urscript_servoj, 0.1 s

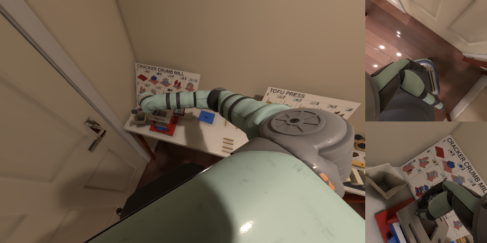R joints 52 26 -64 83 51 -99 119, 521 -97 995, 0 0 -100, 93 -37 0, 27, tips 13 18 104, 18 58 106, 3 59 106. L joints -7 9 -22 31 93 -17 67, 160 205 618, 53 -68 -51, 27 -43 86, 81, tips 13 10 103, 18 -89 104, 3 -90 105. Torso joints 444. Base. Head -29 57. Camera 53 -33 1563, 47 -26 -84, -48 -88 0
servoj([0.9065, 0.4613, -1.1237, 1.4564, 0.8959, -1.7317, 2.0684]) # right
rq_move(169) # right
set_thumb([0.013, 0.018, 0.104]) # right
set_index([0.018, 0.058, 0.106]) # right
set_middle([0.003, 0.059, 0.106]) # right
servoj([-0.1209, 0.1558, -0.3861, 0.5451, 1.6170, -0.3025, 1.1704]) # left
rq_move(0) # left
set_thumb([0.013, 0.010, 0.103]) # left
set_index([0.018, -0.089, 0.104]) # left
set_middle([0.003, -0.090, 0.105]) # left
set_torso([0.444])
set_base([0.000, 0.000, 0.0000])
set_head([-0.4986, 0.9989])

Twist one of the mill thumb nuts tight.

servoj([0.9257, 0.5990, -1.1903, 1.5338, 0.8677, -1.3392, 1.5968]) # right
set_thumb([0.013, 0.019, 0.104]) # right
set_index([0.018, 0.058, 0.105]) # right
set_middle([0.003, 0.060, 0.106]) # right
servoj([-0.1186, 0.1545, -0.3835, 0.5407, 1.6201, -0.3037, 1.1653]) # left
set_base([0.000, 0.000, -0.0003])
